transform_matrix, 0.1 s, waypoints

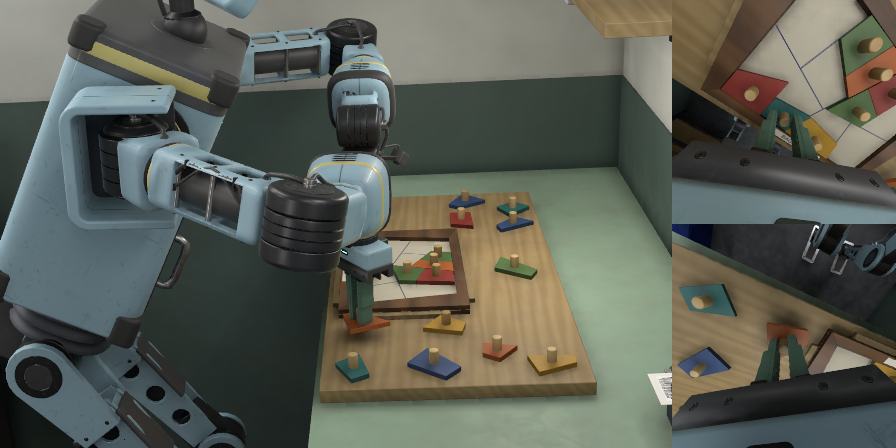R 357 -202 58, -1 0 -100, -54 84 0, 13. L 377 65 62, 0 0 -100, 38 -93 0, 21. Base. Camera 324 -1715 799, 0 93 -37, 100 -2 -6
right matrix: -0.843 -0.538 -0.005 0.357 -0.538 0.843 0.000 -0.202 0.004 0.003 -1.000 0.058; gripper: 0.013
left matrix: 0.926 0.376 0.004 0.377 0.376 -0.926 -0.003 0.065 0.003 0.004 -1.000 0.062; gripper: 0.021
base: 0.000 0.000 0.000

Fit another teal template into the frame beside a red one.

right matrix: -0.752 -0.659 -0.005 0.362 -0.659 0.752 0.000 -0.184 0.004 0.003 -1.000 0.085; gripper: 0.006
left matrix: 0.926 0.377 0.003 0.394 0.377 -0.926 -0.003 0.078 0.002 0.003 -1.000 0.085; gripper: 0.030
base: -0.001 0.000 0.000
